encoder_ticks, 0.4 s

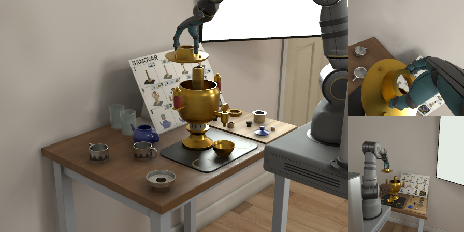R joints -34 5 -18 96 -11 44 21, 515 123 375, 0 0 -100, 100 2 0, 60, tips 12 5 105, 20 78 106, 5 78 105. Torso joints 566. Base. Camera -526 1292 730, 64 -68 -35, -73 -68 -1
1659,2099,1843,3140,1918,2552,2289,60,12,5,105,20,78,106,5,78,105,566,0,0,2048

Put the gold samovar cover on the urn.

1783,2122,1794,3160,2086,2493,2031,46,14,40,98,19,60,105,5,59,102,566,0,0,2048
